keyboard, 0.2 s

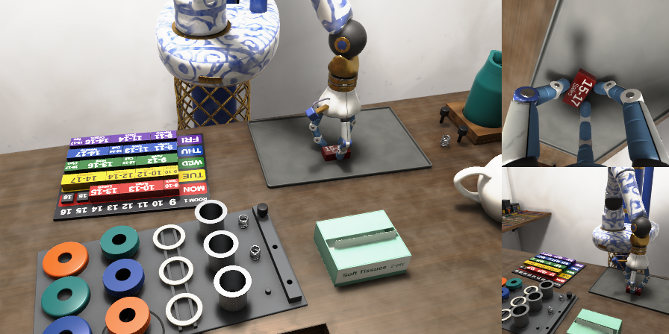R 200 679 846, 2 100 -8, -20 9 98, 39, tips 0 -36 147, 20 12 147, -20 12 147. Base. Camera 706, 1 66 75, 100 -1 0

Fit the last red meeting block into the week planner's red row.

> f1 x2 thumb 0 2 0 index -3 -1 -1 middle 1 -1 0
